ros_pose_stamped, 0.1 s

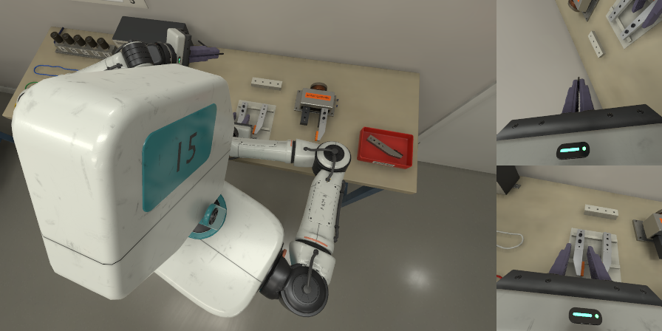R 415 173 38, 68 25 -69, 35 -94 0, 40. L 499 311 208, 78 -23 -58, -58 6 -81, 4. Base. Camera 95 -133 846, 21 21 -95, 54 -84 -7
right_pose: {position: {x: 0.4152, y: 0.1729, z: 0.0379}, orientation: {x: -0.904, y: -0.166, z: -0.388, w: 0.070}}
right_gripper: {position: 0.0404}
left_pose: {position: {x: 0.4988, y: 0.3112, z: 0.2078}, orientation: {x: -0.569, y: 0.681, z: -0.383, w: 0.255}}
left_gripper: {position: 0.0044}
base: {forward: 0.0000, left: 0.0000, turn_left: 0.000}

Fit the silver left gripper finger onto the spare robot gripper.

right_pose: {position: {x: 0.4156, y: 0.1732, z: 0.0331}, orientation: {x: -0.904, y: -0.166, z: -0.388, w: 0.071}}
left_pose: {position: {x: 0.4986, y: 0.3112, z: 0.2077}, orientation: {x: -0.569, y: 0.681, z: -0.383, w: 0.255}}
left_gripper: {position: 0.0000}
